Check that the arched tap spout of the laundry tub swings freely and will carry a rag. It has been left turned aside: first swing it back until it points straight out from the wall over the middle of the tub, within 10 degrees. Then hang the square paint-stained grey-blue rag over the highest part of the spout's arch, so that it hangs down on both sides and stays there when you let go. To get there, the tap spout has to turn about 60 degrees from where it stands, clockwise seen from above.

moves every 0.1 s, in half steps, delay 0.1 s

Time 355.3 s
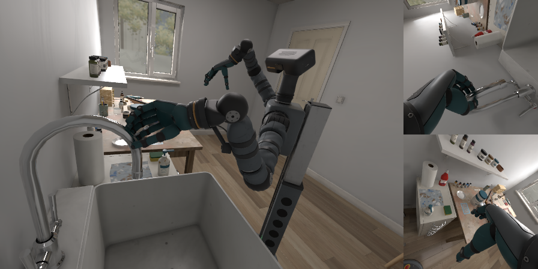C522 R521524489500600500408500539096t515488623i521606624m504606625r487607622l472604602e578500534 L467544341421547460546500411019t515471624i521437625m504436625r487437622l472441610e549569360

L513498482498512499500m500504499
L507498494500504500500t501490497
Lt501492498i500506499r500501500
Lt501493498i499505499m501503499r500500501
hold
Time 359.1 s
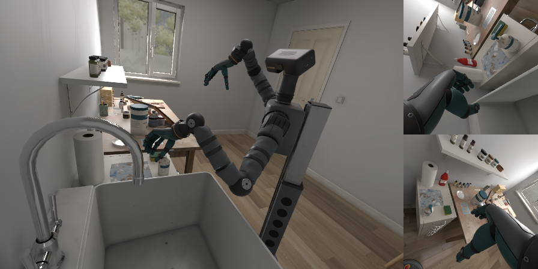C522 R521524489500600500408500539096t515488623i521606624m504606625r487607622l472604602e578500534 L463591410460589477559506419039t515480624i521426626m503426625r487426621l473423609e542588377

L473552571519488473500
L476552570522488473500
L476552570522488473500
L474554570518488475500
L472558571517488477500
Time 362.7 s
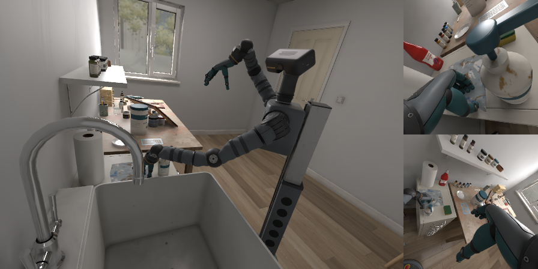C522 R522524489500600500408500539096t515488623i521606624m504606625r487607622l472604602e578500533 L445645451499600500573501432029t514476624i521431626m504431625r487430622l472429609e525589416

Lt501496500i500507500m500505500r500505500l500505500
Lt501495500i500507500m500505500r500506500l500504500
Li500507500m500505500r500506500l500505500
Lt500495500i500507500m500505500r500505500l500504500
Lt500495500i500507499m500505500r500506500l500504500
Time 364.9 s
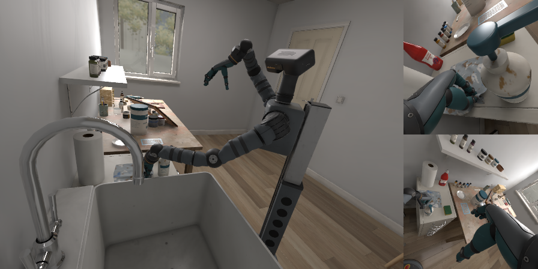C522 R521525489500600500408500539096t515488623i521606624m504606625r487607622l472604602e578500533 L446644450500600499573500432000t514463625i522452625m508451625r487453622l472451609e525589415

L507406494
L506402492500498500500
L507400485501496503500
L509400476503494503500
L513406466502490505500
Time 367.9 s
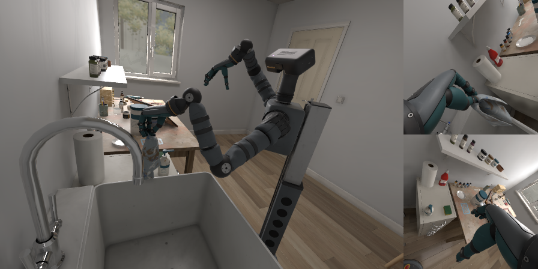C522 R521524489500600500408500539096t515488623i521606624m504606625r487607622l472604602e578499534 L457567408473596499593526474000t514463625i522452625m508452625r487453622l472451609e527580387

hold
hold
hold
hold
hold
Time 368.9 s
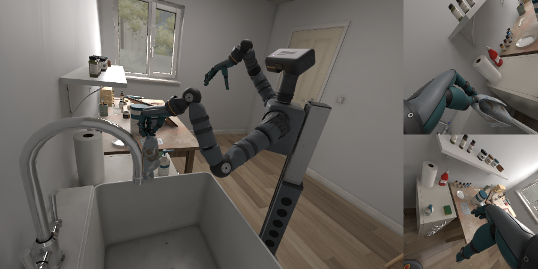C522 R521524489500600500408500539096t515488623i521606624m504606625r487607622l472604602e578499534 L457567408473596499593526474000t514463625i522452625m508452625r487453622l472451609e527580387

hold
hold
hold
hold
hold
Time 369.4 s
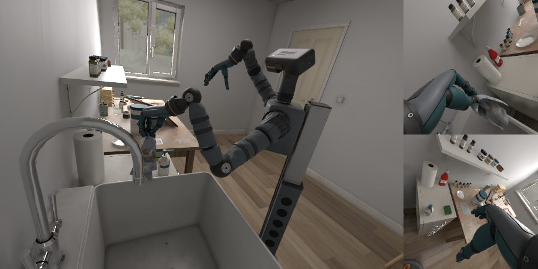C522 R521524489500600500408500539096t515488623i521606624m504606625r487607622l472604602e578499534 L457567408473596499593526474000t514463625i522452625m508452625r487453622l472451609e527580387

hold
hold
hold
hold
hold
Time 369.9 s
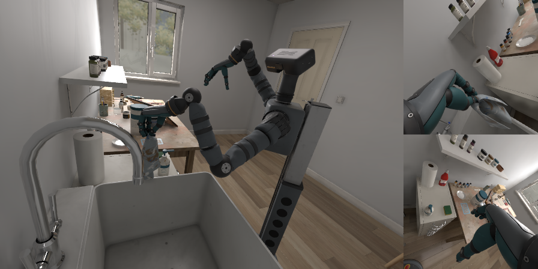C522 R521524489500600500408500539096t515488623i521606624m504606625r487607622l472604602e578499534 L457567408473596499593526474000t514463625i522452625m508452625r487453622l472451609e527580387

hold
hold
hold
hold
hold
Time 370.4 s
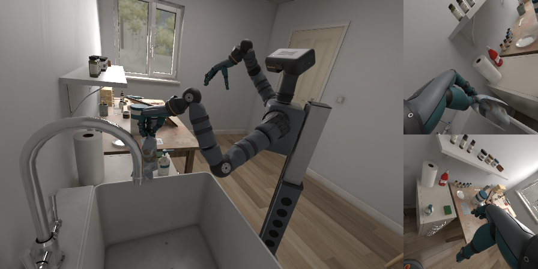C522 R521524489500600500408500539096t515488623i521606624m504606625r487607622l472604602e578499534 L457567408473596499593526474000t514463625i522452625m508452625r487453622l472451609e527580387

hold
hold
hold
hold
hold
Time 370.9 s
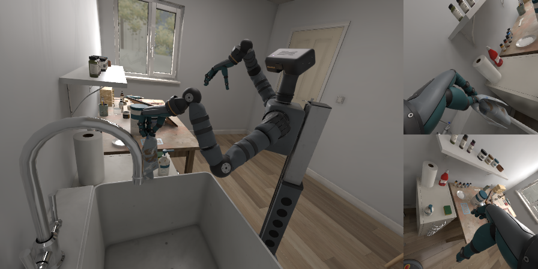C522 R521524489500600500408500539096t515488623i521606624m504606625r487607622l472604602e578499534 L457567408473596499593526474000t514463625i522452625m508452625r487453622l472451609e527580387

hold
hold
hold
hold
hold
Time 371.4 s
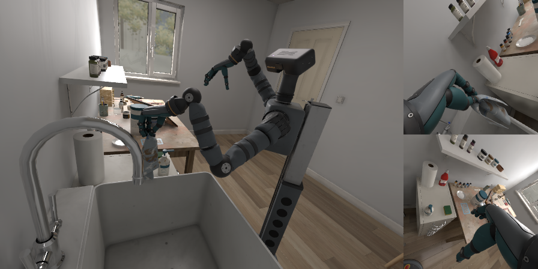C522 R521524489500600500408500539096t515488623i521606624m504606625r487607622l472604602e578499534 L457567408473596499593526474000t514463625i522452625m508452625r487453622l472451609e527580387

hold
hold
hold
hold
hold
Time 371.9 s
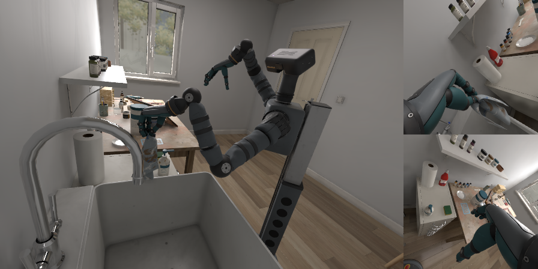C522 R521524489500600500408500539096t515488623i521606624m504606625r487607622l472604602e578499534 L457567408473596499593526474000t514463625i522452625m508452625r487453622l472451609e527580387

hold
hold
hold
hold
hold
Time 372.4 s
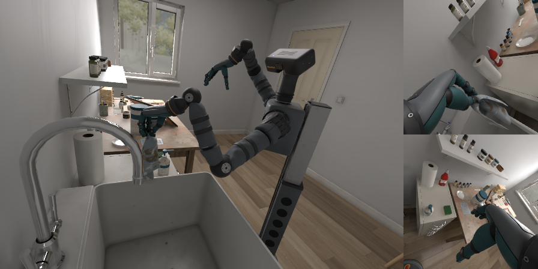C522 R521524489500600500408500539096t515488623i521606624m504606625r487607622l472604602e578499534 L457567408473596499593526474000t514463625i522452625m508452625r487453622l472451609e527580387

hold
hold
hold
hold
hold
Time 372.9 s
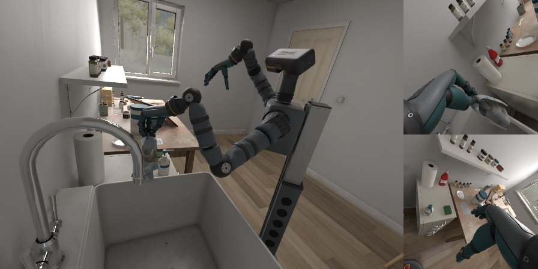C522 R521524489500600500408500539096t515488623i521606624m504606625r487607622l472604602e578499534 L457567408473596499593526474000t514463625i522452625m508452625r487453622l472451609e527580387

hold
hold
hold
hold
hold
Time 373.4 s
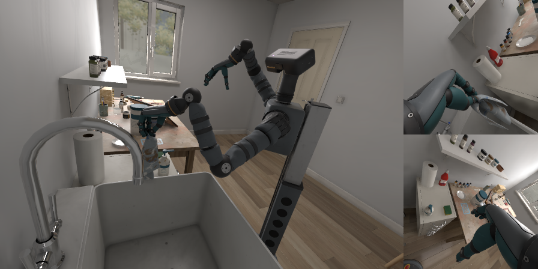C522 R521524489500600500408500539096t515488623i521606624m504606625r487607622l472604602e578499534 L457567408473596499593526474000t514463625i522452625m508452625r487453622l472451609e527580387

hold
hold
hold
hold
hold
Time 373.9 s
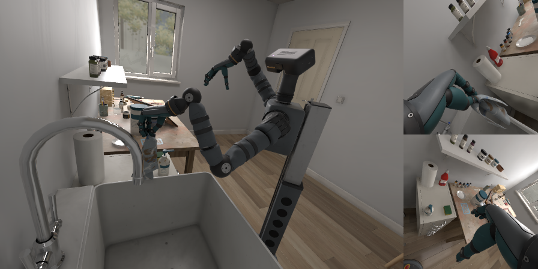C522 R521524489500600500408500539096t515488623i521606624m504606625r487607622l472604602e578499534 L457567408473596499593526474000t514463625i522452625m508451625r487453622l472451609e527580387

hold
hold
hold
hold
hold
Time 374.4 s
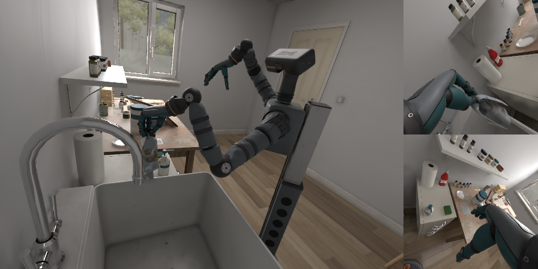C522 R521524489500600500408500539096t515488623i521606624m504606625r487607622l472604602e578499534 L457567408473596499593526474000t514463625i522452625m508451625r487453622l472451609e527580387

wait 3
L498484486498496504500
L492466470499492506500
L486448454502486510500
L482438443501484512500
L481432436501482512500
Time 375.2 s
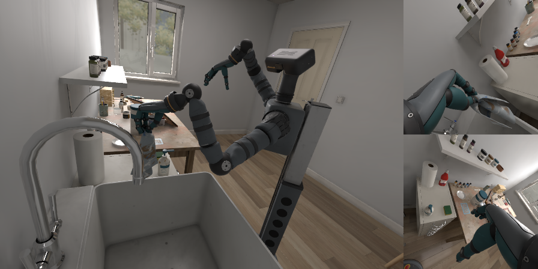C522 R521524489500600500408500539096t515488623i521606624m504606625r487607622l472604602e578499534 L454560402469595498593530480000t514463625i522452625m508452625r487453622l472451609e526576385

L478428433503480512500
L478426433502480514500
L478426433500480513500
L478426433500480513500
L479428435502480514500
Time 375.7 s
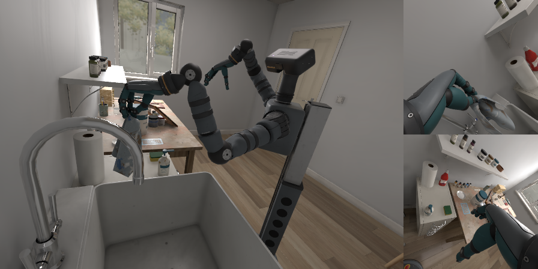C522 R521524489500600500408500539096t515488623i521606624m504606625r487607622l472604602e578499534 L447541383459591493591541497000t514463625i522452625m508452625r487453622l472451609e523563382

L479428435502480514500
L478428433502482514500
L485434427500482513500
L493442424501482512500
L501458426501484512500
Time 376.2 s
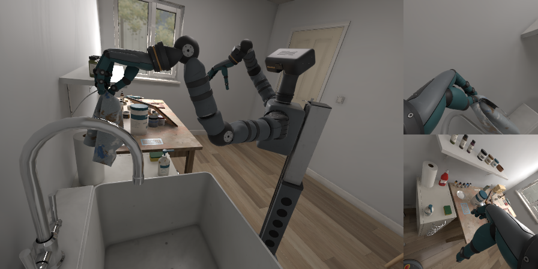C522 R521524489500600500408500539096t515488623i521606624m504606625r487607622l472604602e578499534 L440522363451586487585551514000t515463625i522452625m508452625r487453622l472451609e521546382

L510474432500488509500
L518486433499490506500
L525494432499492506500
L527500433499492506500
L528502436500494504500
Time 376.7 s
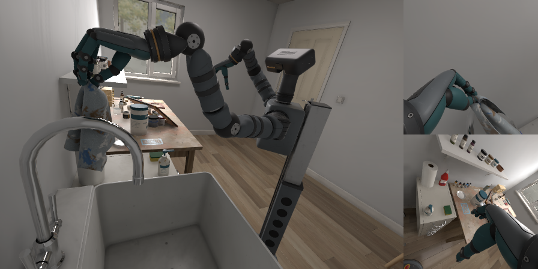C522 R521524489500600500408500539096t515488623i521606624m504606625r487607622l472604602e578499534 L443515342446582482579557524000t515463625i522452625m508452624r487453622l472451609e524539378

L529502438500494504500
L526504444
L523508451
L521514455
L521520459500498500500
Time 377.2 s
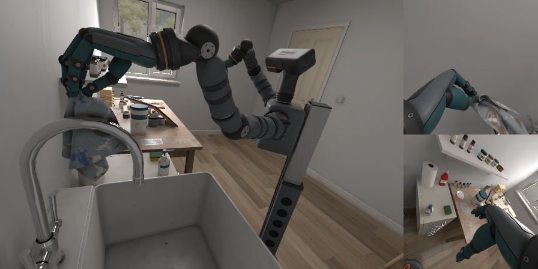C522 R521524489500600500408500539096t515488623i521606624m504606625r487607622l472604602e578499534 L449517325445581480576559527000t515463625i522452625m508452624r487453622l472451609e528537372

L519526463
L514534469
L512542475
L510546483
L509546491
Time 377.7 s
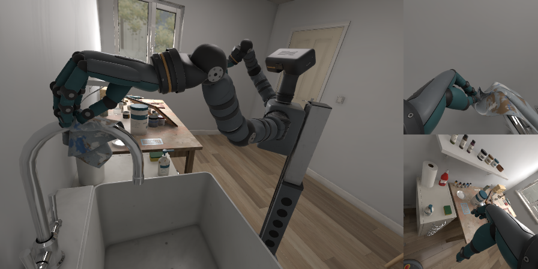C522 R521524489500600500408500539096t515488623i521606624m504606625r487607622l472604602e578499534 L452525315445581480576559528000t515463625i522452625m508452624r487453622l472451609e532541368

L507542499
L505534504
L505520504
hold
hold
